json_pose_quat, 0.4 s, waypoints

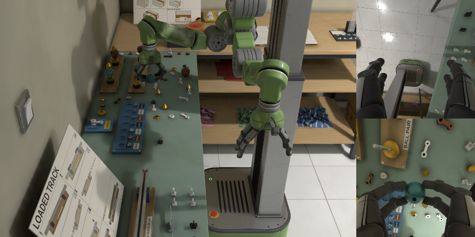R 432 -99 85, -1 0 -100, -97 -23 0, 27, tips 18 -23 129, 18 20 130, -18 20 130, -18 -23 131. L 54 565 209, 0 0 -100, 100 7 0, 126, tips 18 74 147, 18 -74 147, -18 -74 147, -18 74 147. Base. Camera 305 1602 1016, 0 -83 -56, -100 0 -1
{"right": {"position": [0.432, -0.099, 0.085], "rotation": [0.000, 0.783, -0.622, -0.004], "gripper": 0.027, "thumb": [0.018, -0.023, 0.129], "index": [0.018, 0.020, 0.130], "middle": [-0.018, 0.020, 0.130], "ring": [-0.018, -0.023, 0.131]}, "left": {"position": [0.054, 0.565, 0.209], "rotation": [0.001, 0.683, 0.730, 0.001], "gripper": 0.126, "thumb": [0.018, 0.074, 0.147], "index": [0.018, -0.074, 0.147], "middle": [-0.018, -0.074, 0.147], "ring": [-0.018, 0.074, 0.147]}, "base": [0.000, 0.000, 0.000]}

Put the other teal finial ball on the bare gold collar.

{"right": {"position": [0.491, -0.145, 0.129], "rotation": [0.002, 0.783, -0.622, -0.002], "gripper": 0.013, "thumb": [0.018, -0.022, 0.129], "index": [0.018, 0.016, 0.128], "middle": [-0.018, 0.016, 0.128], "ring": [-0.018, -0.015, 0.128]}, "left": {"rotation": [0.000, 0.683, 0.730, 0.001]}}
